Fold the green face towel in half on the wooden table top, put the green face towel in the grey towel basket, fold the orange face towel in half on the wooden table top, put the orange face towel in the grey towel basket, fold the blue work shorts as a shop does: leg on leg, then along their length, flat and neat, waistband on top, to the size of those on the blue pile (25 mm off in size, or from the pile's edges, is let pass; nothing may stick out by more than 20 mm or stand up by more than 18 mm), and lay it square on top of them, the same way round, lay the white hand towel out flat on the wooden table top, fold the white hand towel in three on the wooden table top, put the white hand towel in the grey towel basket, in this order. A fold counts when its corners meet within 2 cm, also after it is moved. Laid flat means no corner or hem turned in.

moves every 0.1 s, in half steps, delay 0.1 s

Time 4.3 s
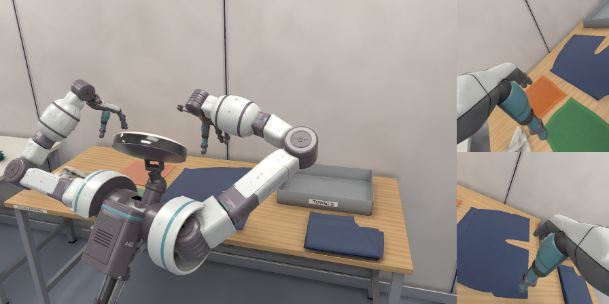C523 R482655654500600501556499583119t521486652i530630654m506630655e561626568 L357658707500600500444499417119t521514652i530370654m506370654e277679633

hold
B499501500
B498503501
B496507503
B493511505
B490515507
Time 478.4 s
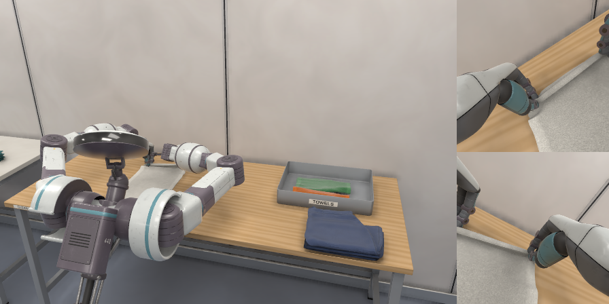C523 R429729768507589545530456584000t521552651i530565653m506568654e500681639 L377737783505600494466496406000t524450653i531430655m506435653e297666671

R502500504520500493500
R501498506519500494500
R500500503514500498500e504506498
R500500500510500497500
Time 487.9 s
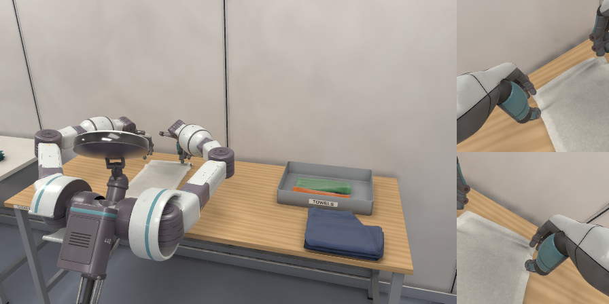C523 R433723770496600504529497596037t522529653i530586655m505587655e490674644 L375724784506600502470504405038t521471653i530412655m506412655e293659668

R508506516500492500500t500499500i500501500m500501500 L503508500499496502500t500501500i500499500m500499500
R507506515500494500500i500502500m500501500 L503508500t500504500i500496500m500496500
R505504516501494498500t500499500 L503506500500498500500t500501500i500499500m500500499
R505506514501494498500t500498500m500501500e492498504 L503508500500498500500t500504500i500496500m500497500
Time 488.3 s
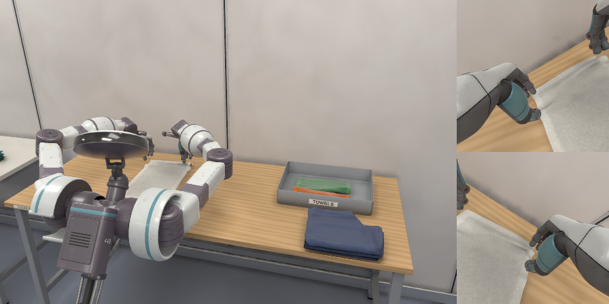C523 R434724774496600504524497597039t521529653i530588655m505588655e488675644 L376725784505600501472503404043t521474653i530410655m506410655e295659668

R505508514500494500500 L503508500500496500500t500501500i500499500m500499500
R506508512500494500500t500498500i500501500m500502500 L503508500t500504500i500496500m500496500
R505508511500494500500 L503508500500498503500t500501500i500499500m500499500
R504508508500494500500t500498500i500502500m500502500 L501510498500496503500t500504500i500496500m500496500
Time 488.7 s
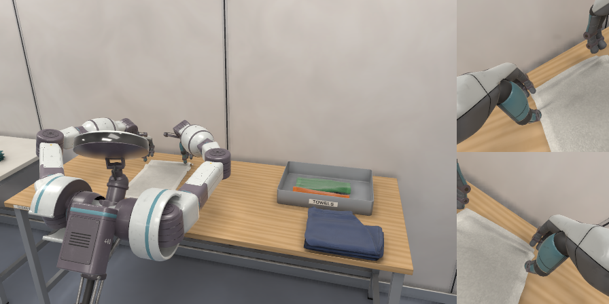C523 R435725776496600504519497598042t521527653i530589655m505589655e486676645 L376727784505600501474503403049t521476653i530407655m506407654e295659669

R502510507498492499500t500499500 L503510500t500501500i500499500m500499500
R504510505498492499500t500498500i500502500m500501500 L500510500500496500500t500505500i500496500m500496500
R499510504500494500500i500501500 L500512500t501501500i500499500m500499500e500512503
R500510503500496500500i500501500m500501500 L500512500t501504500i500496500m500496500
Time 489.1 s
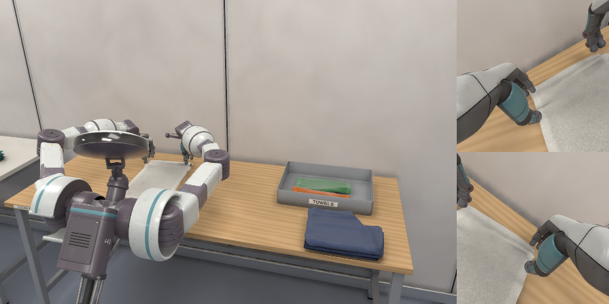C523 R436727778497600502514498599045t521525653i530591655m505591655e484677646 L376729784504600502477503403055t521479653i530404655m506404655e296659669

R499510502500496500500 L500512500500498500500t500501500i500499500m500499500
R500512500 L500512500t500505500i500496500m500496500
R500514500 L501512498t500501500i500499500m500499500
R500514500 L500514500t500504500i500496500m500496500
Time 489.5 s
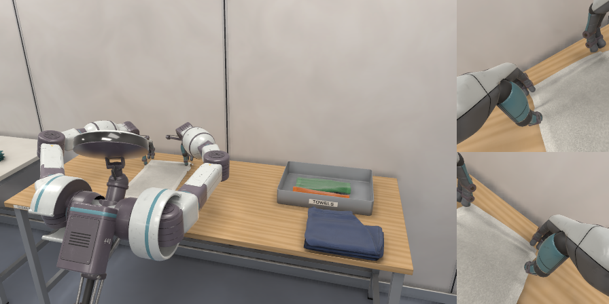C523 R436730778497600502512498599047t521525653i530592655m505592655e484678646 L376732784504600502478503402061t521482653i530401655m506401655e296661669

R500516500 L500514500t500501500i500499500m500499500
R500516500 L500514500t500505500i500496500m500496500
R500516500 L500514500t500507500i499494500m500494500
R500514500 L500514500t500509500i499492500m500492500
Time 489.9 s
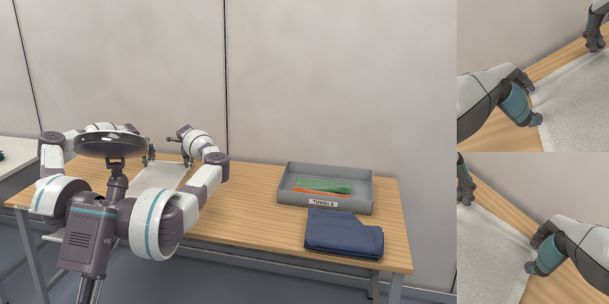C523 R436733778497600502512498599047t521525653i530592655m505592655e484680646 L376734784504600502478503403067t521486653i530398655m506398655e296662669

R500514500 L500514500
R500514500 L500514500i500497500
R500512500 L500512500
R500508500 L500508500
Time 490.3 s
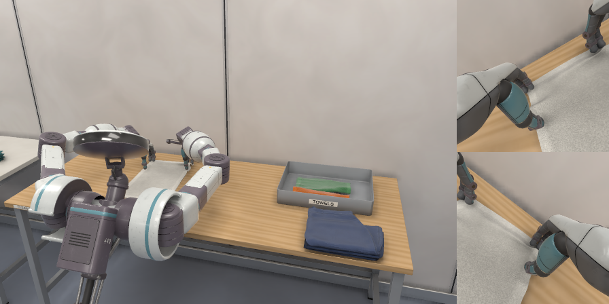C523 R436736778497600502512498599047t521525653i530592655m505592655e484682646 L376737784504600502478503403081t521493653i529392655m506391655e296663670

R500506500 L500506500
R500508500m501500500
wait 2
Rt501498501i500501500m500502500 L499506502499500502500t501501500i500499500m500499500
R500506503t501497501i500502500 L499506502497500500500t501502500
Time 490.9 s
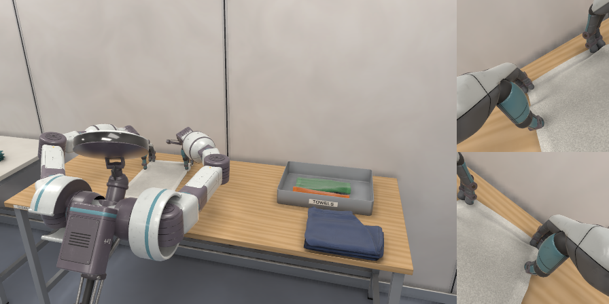C523 R436736778497600503512498599047t521525653i530592655m506592655e484682646 L376737784504600501478502403081t521493653i530391655m506391654e296663670

Rt501496501m500503500 Lm500498500
R500508503t500496500 Lt501503500i500499500
R500508503t500495500i500503500m500503500 L500506503499500502500
R499508504i500502500 Lt500503500i500498500m500497500
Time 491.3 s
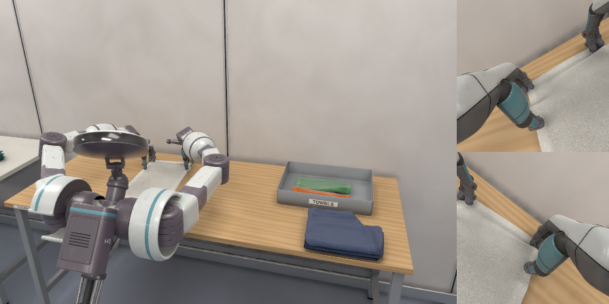C523 R436736778497600502512498599050t521524654i530593655m506594654e484682646 L376737784504600500478501403083t522494653i530391655m506390654e297663670

Rt500493500i500505500m500505500 Lt500503500i500498500m500497500
R501506506t501495500i500503500m500503500 L499504504498500499500t500503500i500497500m500496500
Rt501492499i499506499m500506499 Lt500504500i500496500m500495501
R502506507i499503500m499503500 L499506504t500504500
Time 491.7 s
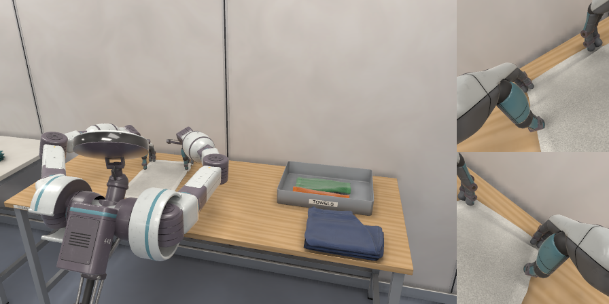C523 R436736779497600502512498599058t521519653i530597655m506597654e483682646 L377737784503600500478500403088t522496653i530389655m506388654e298663670

R501506506t501492500i500507500m499507500 Lt500505499i500497499m500495500
R501506506t500494500i500505500 L499506504t500505500i500497500m501494500
R500506507t500492500i500508500m500508500 L501506506m501494500
R501506508 L501504506m500495500
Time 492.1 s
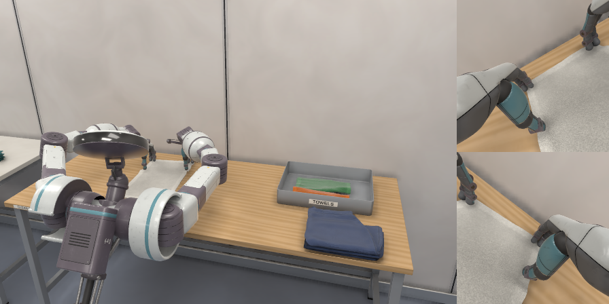C523 R436736780497600502512498599071t522512653i529603654m505603654e482683646 L376737785504600500478501402096t522501653i530385654m506384654e298664671

Ri500504500 L499504504
Lt500498500i500502500m499500500
Rt500504500i501499500m500500501 Lt500491501i500505500m500504500
Rt500510500i500495500m500498500 Lt500485501i500509501m500506500
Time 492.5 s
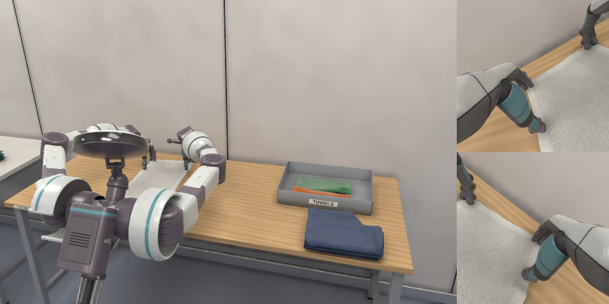C523 R436736781497600502512498599078t522509653i529607654m505607654e480683647 L376737786504600499478500402100t522503653i530384655m506381654e298664671

Rt500515500i500491500m500496500 Lt500484501i500509501m500507500
Rt500515500i500492500m500495500 Lt500489500m500506500
Rt500512500i500492500m500494500 Lt500492500i500505500m500505500
Ri500494500m500494500 Lt500496499m500504500
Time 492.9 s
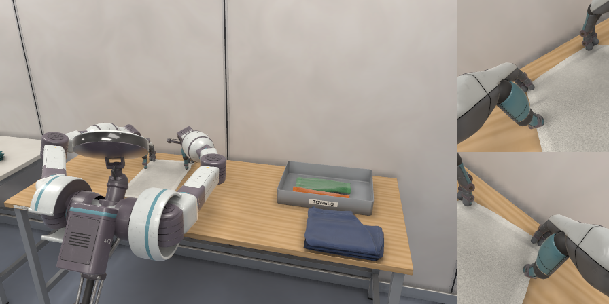C523 R436736781497600502512498599062t522520653i530600654m505604654e480683647 L376737785504600499478500402078t522489654i530393656m506388654e299664671

Rt500504500 Lt500499499i500503499m500504500
Rt500502500m500496500 Lm500504500
Rt500501500m500497500 Li500502499m500504500
Rt499500500 Li500502500m500504500
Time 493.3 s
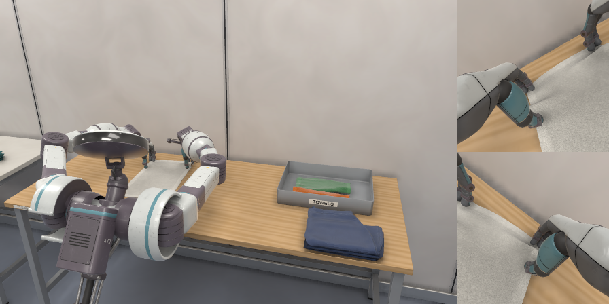C523 R436736781497600502512498599051t522525653i530595654m505598654e480683647 L376737786504600499478500402072t522487653i530396655m506393654e299664671

Rm500498500 Lm500504500
hold
Li500501500
Rt500499500
hold
R500506503t500496500i500502500m500502500 L500504503t500503500i500497500m499498501
R501506506t500490500i500507500m500506500 L502504504t500510500i500490500m499491501
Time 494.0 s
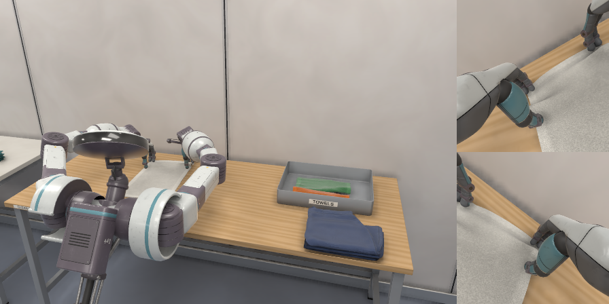C523 R436736781497600503512498599050t522525653i530594654m506596654e480683647 L376737786504600499478500402069t522487653i530398655m506397654e299664671

R501506506t500486500i500511500m500509500 L501504506t500514500i500485500m500486500
R502506507t500487500i500510500m500509500 L501504506t500514500i500487500m500486500
R502506507t500489500i500508500m500507500 L501504506t500510499i500490499m500489499
R501504506t500492500i500505500 L502504507t500507499i500494499m500493500
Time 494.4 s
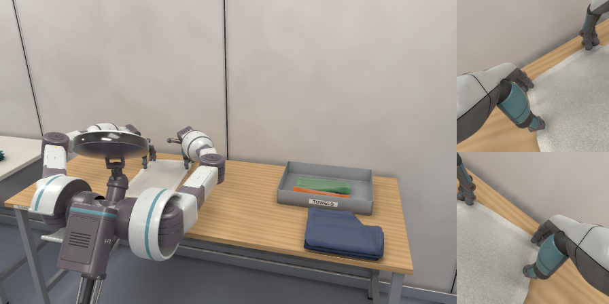C523 R436736782497600502512498599069t521514653i530603654m505604654e479683647 L377737786504600499478500402094t522499653i530384655m506385654e299664671

R501504506m501503501 L502504507i500497499m500495500
R501504506 L501504506i500501500
R501504506i501501500 L501504506i500503500
R501504506t500497500i501503500m500503500 L501504506t500502500i500501500m500496500
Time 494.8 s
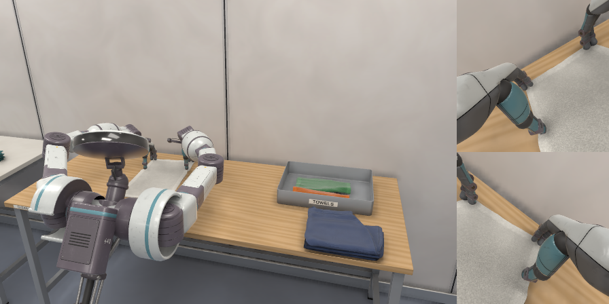C523 R437736783497600502512498599079t522508653i530608654m506607654e477683648 L377738787504600499478500403105t521505653i530379654m506380654e300664672

R501502506i500502500 L501500506
R501496506i499500500 L499496504
R502490504t500499500 L500490503
R500484503i500499500 L502482501t500498501
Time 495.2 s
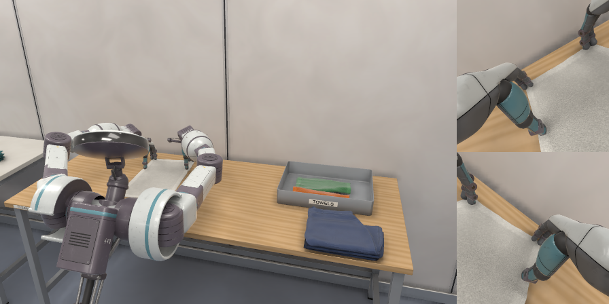C523 R437736784497600502512498599083t521506653i530609655m506609654e476683648 L377737788504600499478500402107t521507653i530381654m506377654e301664672

R500474497t500506500i500497500m500498500e507480498 L500474497m500502501
R499468492t500511500i500495500m500496500 L499468492t500497500m500503500
R498464486t500502500i500499500m500499500 L496464485m500503500
R494464481m500499500 L494462481t500499500m500502500
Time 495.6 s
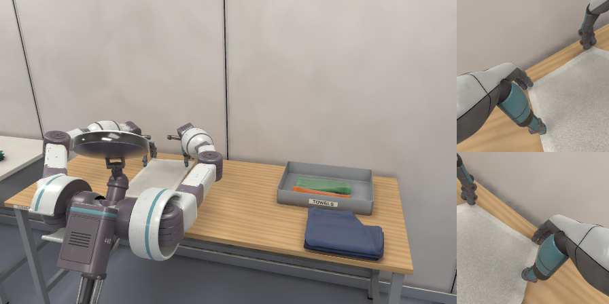C523 R437731783497600503512498599077t522510653i530606654m506608654e477679648 L377733788504600499478500403105t521505653i530381654m506378655e300662671

R494466481 L491466481
R494474481 L495474484
R497486488i500501500 L498486489
R498496496
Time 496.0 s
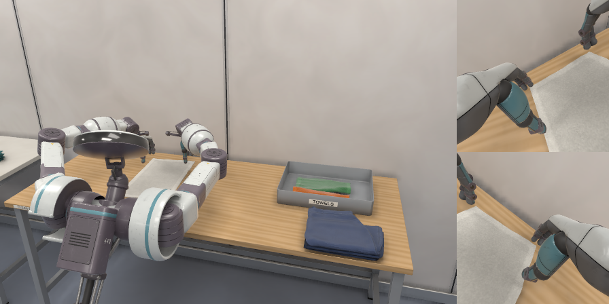C523 R435724779497600503512498599078t521509653i530607654m506607654e482676646 L376726784504600499478500402103t521504653i530381654m506380655e296658669

hold
hold
R500498497t500501500i500499500 L500498497t500499500i500501501m500501500
R500496493t500502500i500498500m500498500 L499494494t500498500i500504501
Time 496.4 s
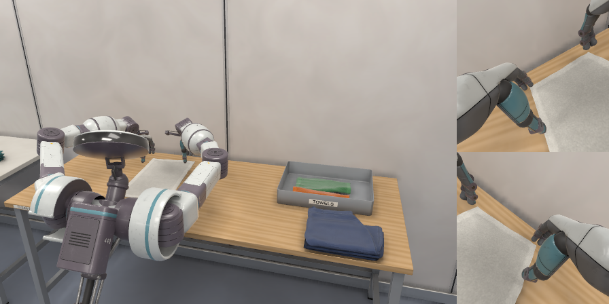C523 R435723779497600502512498599079t521508653i530607655m506607654e483676646 L376725783504600499478500402103t521504653i530381654m506380655e296658669

R499492487t500504500m500499500 L499492492t500492501i500508501m500503500
R498492486500502500500t500508500i500495500m500498500 L498492489t500498500i500503500
R498490486t500502500i500497500m500498500 L498492489t500497500i500502500m500505500
R496490485500502500500t500503500 L498490489t500499500i500502500m500505500
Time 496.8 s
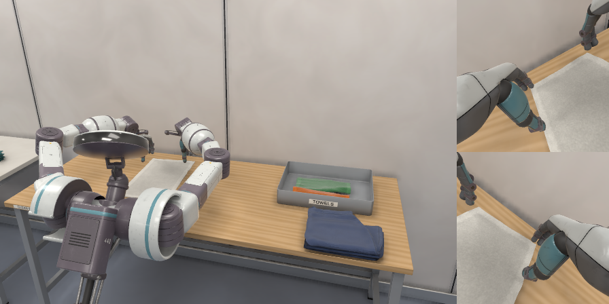C523 R435722777497600503512498599075t521511653i530606655m506606654e485675645 L376724782504600499478500402095t522500654i530386655m506382655e295657668

R499490484t500507500i500495500m500496500 L500490490501498498500t500497500i500503500m500505500e488498493
R499490484t500502500i500497500m500497500 L501488488i500503500m500505500e486500492
R499490484500502500500i500499500m500499500e515488493 L498490489i500503500m500505500
R496490485t500504500i500497500m500498500e515488493 L498490489t500497500i500503500m500505500
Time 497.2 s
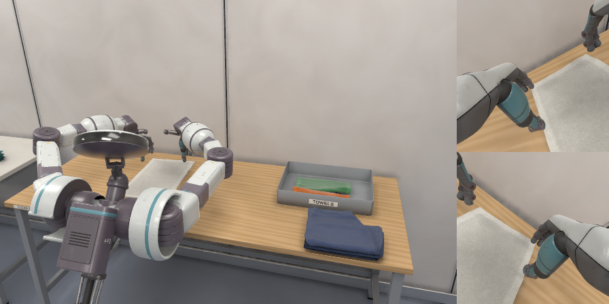C523 R435720774497600503514497599063t521518653i529600655m506603654e489674644 L376722780504600500479501402088t522497654i530389655m506388655e292656667

R496488485t500501500i500499500m499497500e515488493 L500488490t500494500i500503500m500505500
R497492483499502502500t500502500i500498500m499499500 L499492487500500500500t500496500i500503500m500505500
R498488486t500506500i500495500m500497500 L500488490t500495500i500503500m500505500
R498490486t500502500i500497500m500497500 L499490487i500503500m500505500
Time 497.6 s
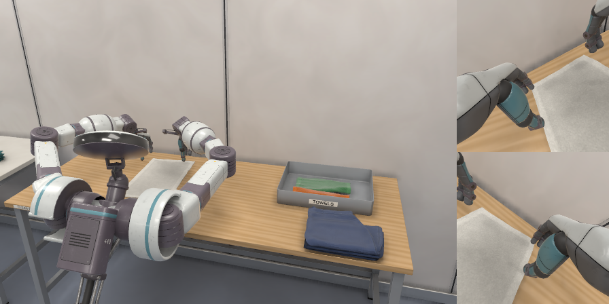C523 R434718770497600503515497599060t521519653i529599655m506600655e492672643 L375719777504600500479501402079t522492654i529392655m506394655e290655666

R496490485t500501500i500499500m500499500 L498490489t500494500i500503500m500505500
R499490484500502500500t500504500i500497500m500497500 L498490489501498498500t500492500i500505500m500505500
R499490484t500499500i500499500m500498500 L498490489t500492500m500504500
R498490486t500502500i500496500m500495500 L499490487t500497500i500505500m500505500
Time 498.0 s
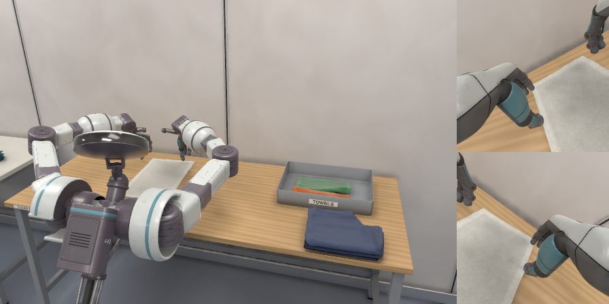C523 R434716767496600503516497599055t521522653i529596655m506598655e494671642 L375717775505600501479502402068t522487654i529396655m506400655e288654664

R496490485499502502500i500499500m500499500 L500490490t500498500i500504500m500504500
R496490485t500505500i500497500m500499500 L500490490t500497500i500505500m500505500
R499492484t499500500i500499500m500499500 L498490489i500505500m500504500
R499492484t500503500i500497500m500495500 L498490489t500496500i500506500m500505500
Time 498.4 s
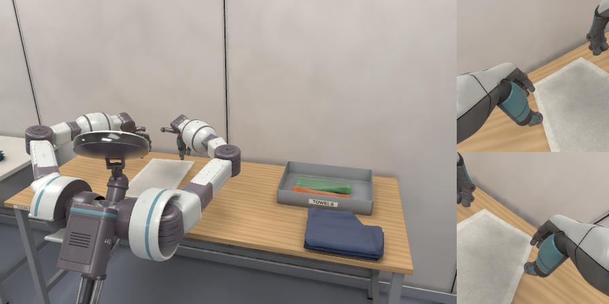C523 R433714764496600503517497599050t522524653i529593655m506595655e497670641 L375715773505600501480502402058t522482654i529402655m506405655e287653663

R499492487500502500500m500495500 L498490489t500496500i500506500
R498492489t500502500m500500499 L499492492501498498500t500496500i501506500m500503500
R499494492t500507499i500495499m500499499 L499496494t500495500
R499496494t500499500i501500500m500499500 L499498494500500500500t500498499
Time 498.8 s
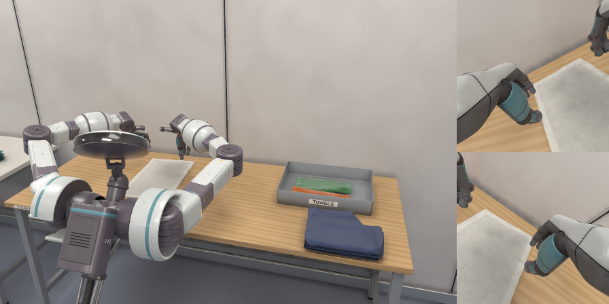C523 R433712761496600504518497598044t521526653i529590655m506591654e499669639 L375713770506600501480503402048t522478654i529409655m506410655e285652662

Rt500504499i500497499m500497500 Lt500493498i500505499m500503499
Rt500498501i500501501m500500501 Lt500499500i500501500m500501500
Rt500499500i500501500 Lt499499500m499500500
R498500499m500499501 Lm500499500
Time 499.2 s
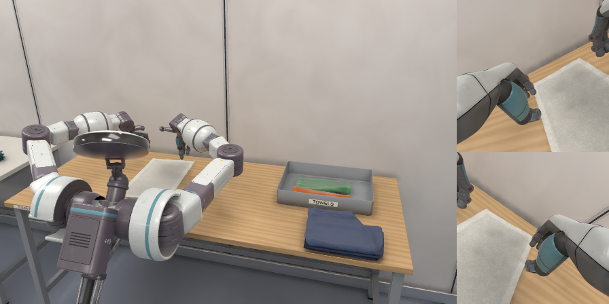C523 R433711760496600503518497598039t521529653i530587654m506590654e499669639 L375713770505600502480503402040t522473653i530413655m506412654e284652661

Rt500499500m500498500 Lm500499500
R500500500
hold
hold
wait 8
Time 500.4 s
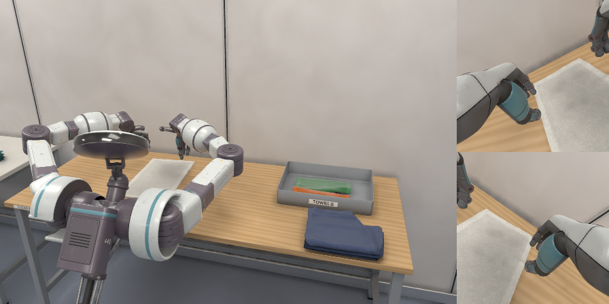C523 R433711760496600503518498598041t521527653i530589654m506589655e499669639 L375713770506600501480503402041t521473653i530412655m506412654e285652661

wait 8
R500506500 L500506500
R500512500 L500512500
R498522499e500504500 L499520502
R498526499e504508498 L499526502e499512504
R498528499e503510500 L499528502e498516506
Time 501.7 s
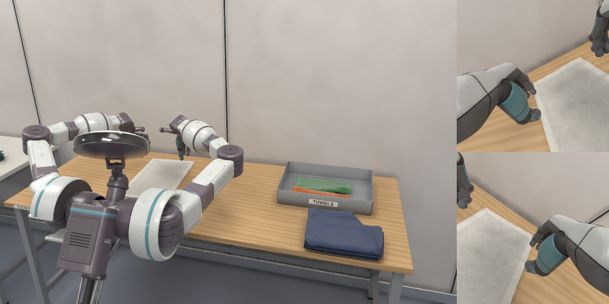C523 R432714760496600503518498598041t521527653i530589654m506589655e499670639 L375715770506600501480502402041t521473653i530412655m506411654e285652662

R500530500 L500530500
R499526502 L502526501
R500530500 L500530500
R500530500 L500528500
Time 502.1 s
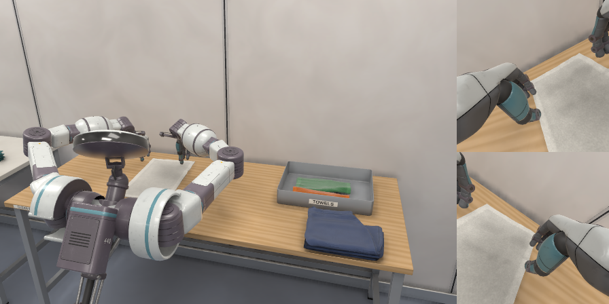C523 R432720760496600503518498598041t521527653i530589654m506589655e500672639 L375721770505600501480502402041t521473653i530412655m506411654e284655662

R500528500 L500528500
R500528500 L500528500
R500526500 L500528500
R500528500e500508500 L500528500
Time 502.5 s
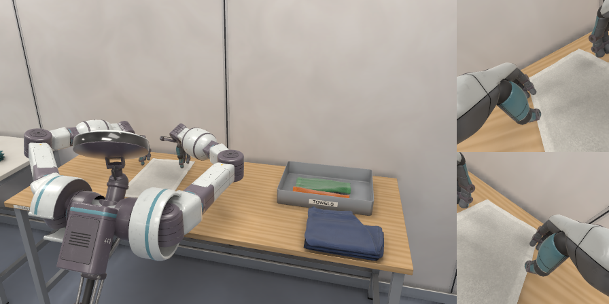C523 R432726760496600503518498598041t521527653i530589654m506589655e500676639 L375727770505600501480502402041t521473653i530412655m506411654e285657663

R500528500 L500530500
R500528500 L500528500
R500528500 L500528500
R500524500 L500526500
